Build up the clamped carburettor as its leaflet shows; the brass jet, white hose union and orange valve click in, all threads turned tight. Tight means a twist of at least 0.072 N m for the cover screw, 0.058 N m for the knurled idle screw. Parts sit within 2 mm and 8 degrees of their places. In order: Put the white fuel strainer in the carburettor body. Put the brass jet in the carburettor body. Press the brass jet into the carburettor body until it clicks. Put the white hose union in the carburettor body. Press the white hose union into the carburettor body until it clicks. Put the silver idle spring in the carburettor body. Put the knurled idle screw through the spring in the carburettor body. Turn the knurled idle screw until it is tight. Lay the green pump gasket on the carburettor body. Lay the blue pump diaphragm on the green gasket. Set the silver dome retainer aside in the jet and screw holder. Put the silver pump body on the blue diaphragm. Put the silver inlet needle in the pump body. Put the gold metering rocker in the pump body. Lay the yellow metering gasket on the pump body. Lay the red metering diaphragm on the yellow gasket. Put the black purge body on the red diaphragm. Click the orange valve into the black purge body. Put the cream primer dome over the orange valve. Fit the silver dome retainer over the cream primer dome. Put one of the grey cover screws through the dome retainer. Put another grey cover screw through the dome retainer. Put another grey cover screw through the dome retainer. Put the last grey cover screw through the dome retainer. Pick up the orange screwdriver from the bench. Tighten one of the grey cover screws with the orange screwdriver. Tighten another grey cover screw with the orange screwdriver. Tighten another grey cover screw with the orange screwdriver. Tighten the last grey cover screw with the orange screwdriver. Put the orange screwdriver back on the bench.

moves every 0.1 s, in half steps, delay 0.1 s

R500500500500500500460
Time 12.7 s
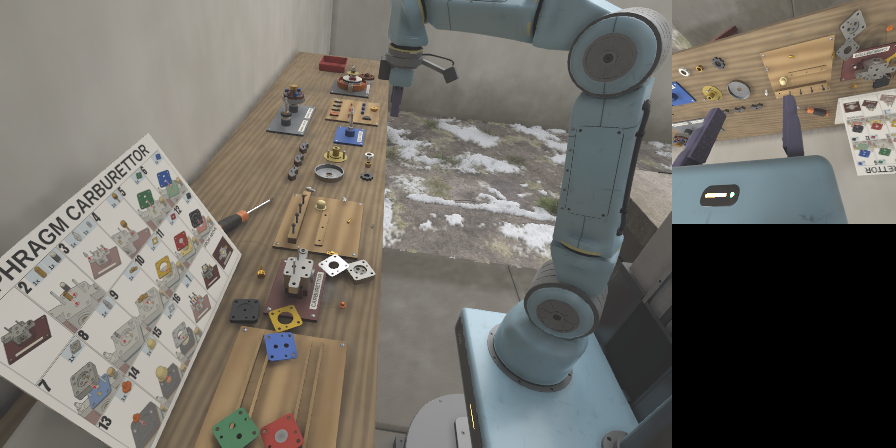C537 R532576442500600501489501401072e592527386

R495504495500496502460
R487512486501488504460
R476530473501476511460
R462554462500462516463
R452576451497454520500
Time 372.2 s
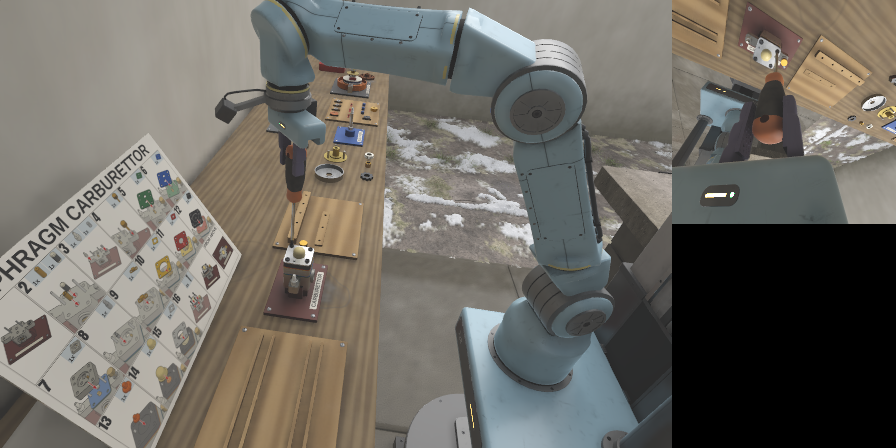C537 R483581392500600500452500588031e562537368

R514504503500610500500
R514504501498612500500
R513504497500612500500
R510502494500594500500
R505494497500552500500
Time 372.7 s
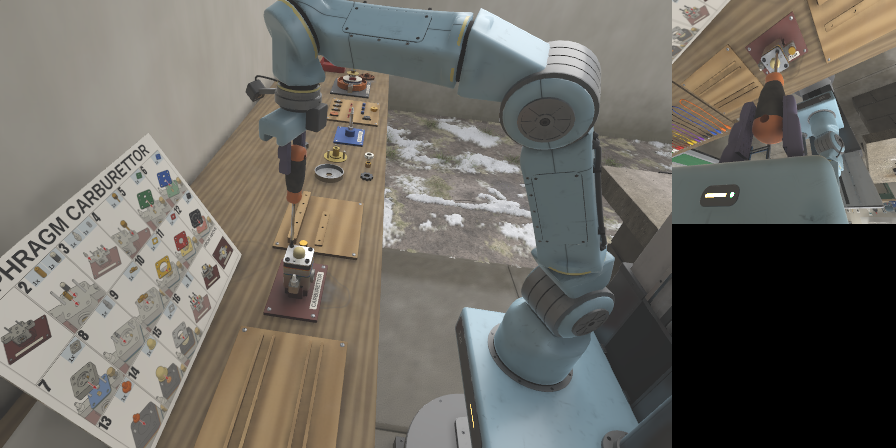C537 R487581393500600501549500587031e563536363

R498488500500498500500
R493488502500446502500
R489494503500410500500
R487498501500398500500
R486500499500394500500
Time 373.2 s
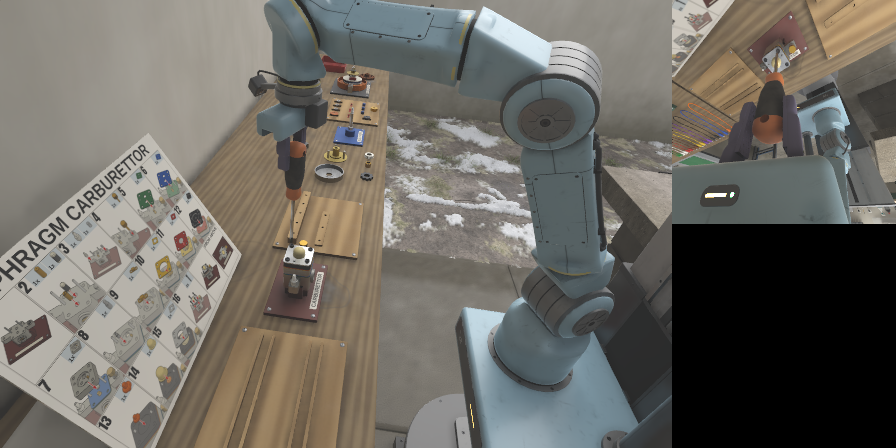C537 R486580393500600501537499593031e563536364

R486500497500392500500
R487500493500392500500
R488500489500392500500
R492498490502390500500
R495500488502390500500
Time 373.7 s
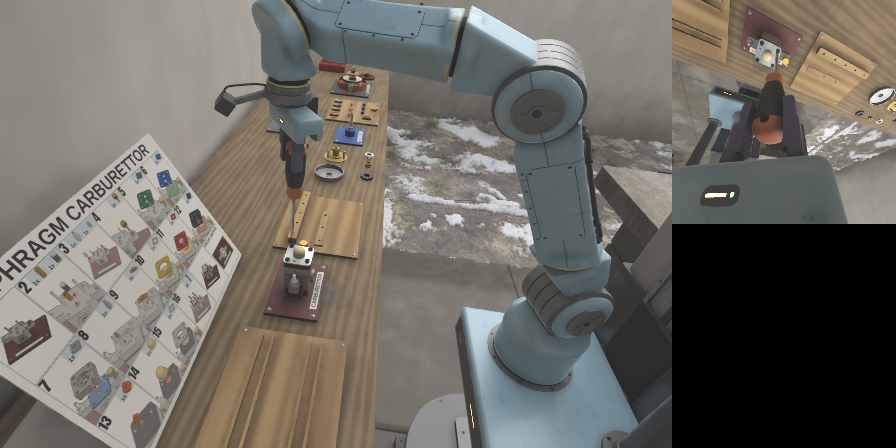C537 R483580392500600501441499581031e562537369

R497500487500390500500
R499500485500390498500
R501500486500392498500
R506498485502390500500
R507500487500392500500
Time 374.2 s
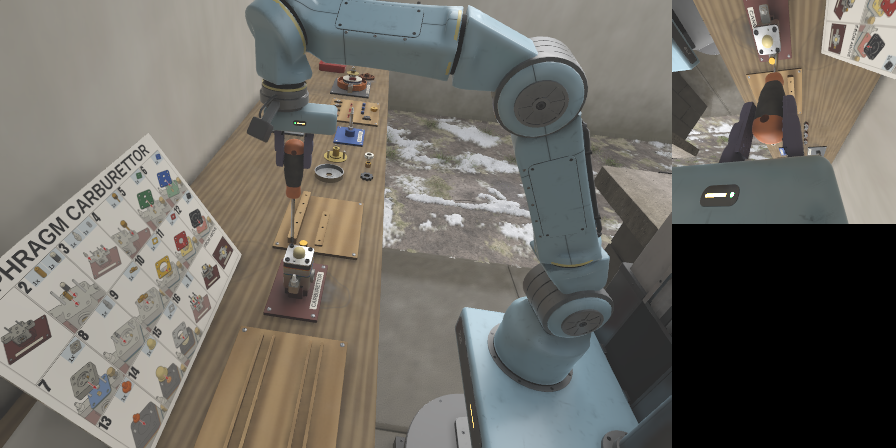C537 R482580388500600501400500501031e562536372

R511500488500392500500
R510500492500392500500
R514498495502392500500
R515500498502396500500
R515500499500398500500
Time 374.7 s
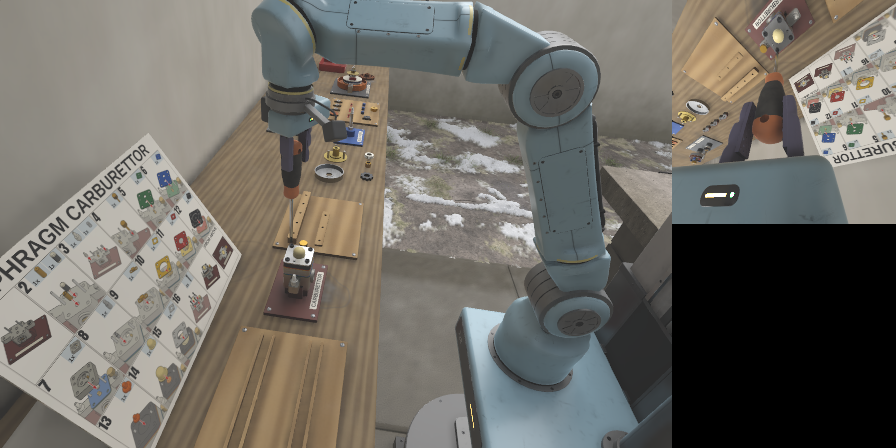C537 R485580386500600501456501410031e566534375

R514500503500396500500
R511500505502398500500
R511498507502400500500
R510498509500400500500
R507500512500398500500
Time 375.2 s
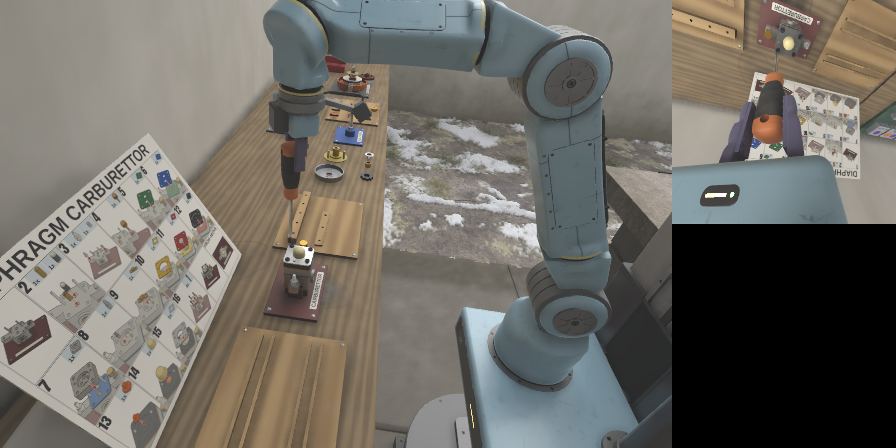C537 R488580386499600501548501412031e570533378

R505500512500398500500
R503500511500400500500
R501500513500398500500
R499500514502400500500
R495500513500400500500
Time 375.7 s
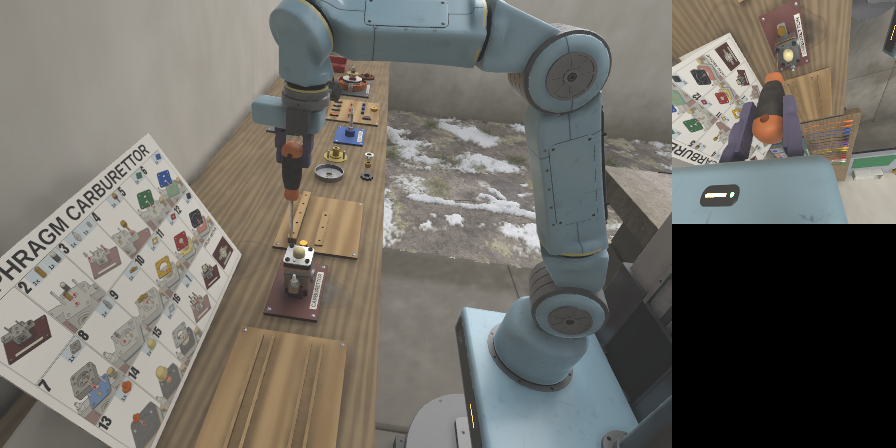C537 R490580389500600501598501479031e571533382

R493498511500398500500
R493502511500418500500
R497512505500458500500
R500516502
hold
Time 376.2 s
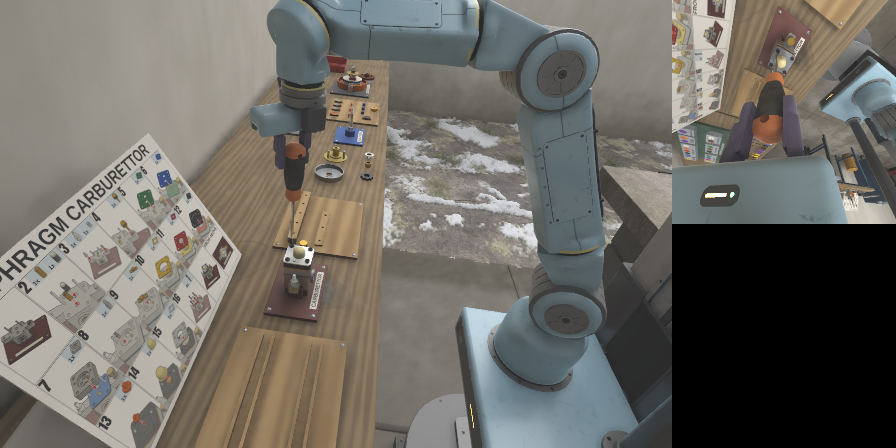C537 R488580392499600501582500557031e570534385

hold
hold
R501506494500542498500
R506506491500584500500
R505506487500600500500
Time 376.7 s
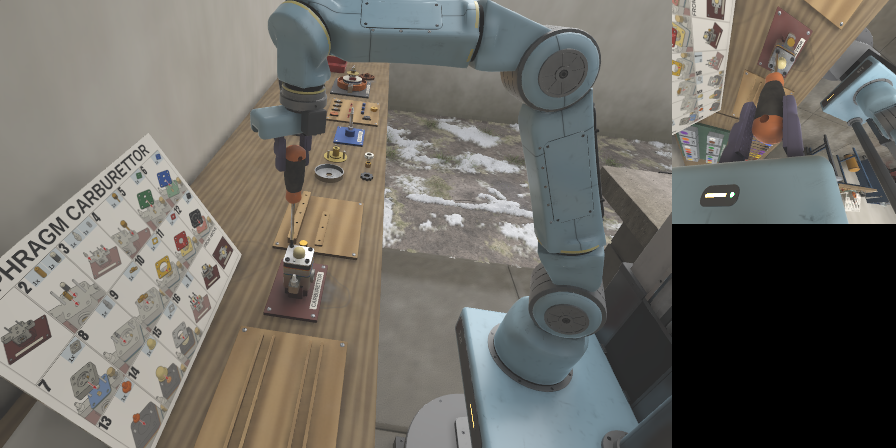C537 R489581392499600501587500550031e571533385

R503506486498602500500
R499506485498602500500
R499506485498602500500
R495506486500600500500
R493506486500604500500
